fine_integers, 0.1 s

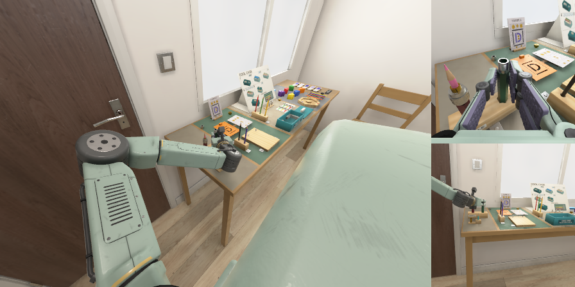R 616 -518 113, 78 -57 -24, -59 -81 0, 20. Base. Camera 213 -64 552, 52 -58 -63, -75 -67 0
61574,-51824,11289,20972,-6824,16494,1955,0,0,0

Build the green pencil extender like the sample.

61575,-51823,10689,20972,-6821,16498,0,-3,-3,0
